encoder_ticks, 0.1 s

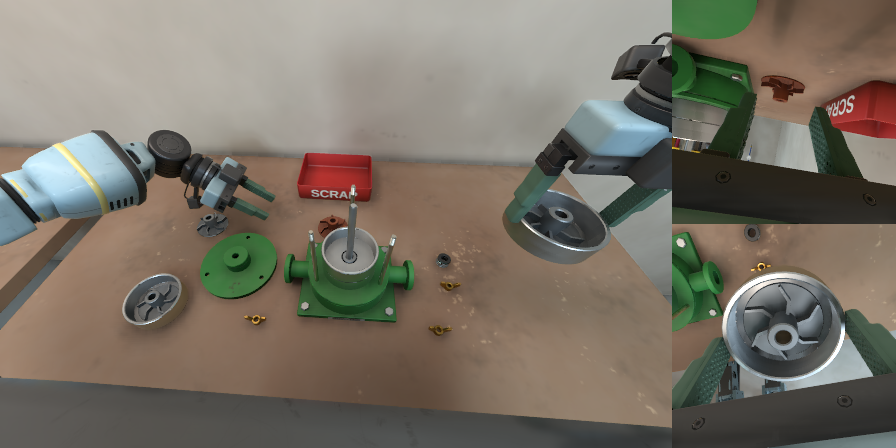R joints 147 56 -97 119 -66 98 -117, 407 -255 266, 0 0 -100, 0 -100 0, 102. L joints 106 48 -92 76 139 -61 98, 578 191 74, -3 -80 -60, 100 -3 -1, 48. Torso joints 403. Base. Camera 192 5 483, 64 4 -77, 6 -100 0
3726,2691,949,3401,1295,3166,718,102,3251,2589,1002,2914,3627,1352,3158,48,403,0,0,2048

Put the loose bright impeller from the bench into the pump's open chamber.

3731,2689,952,3399,1299,3170,719,85,3260,2640,997,2890,3653,1303,3113,48,402,0,0,2048
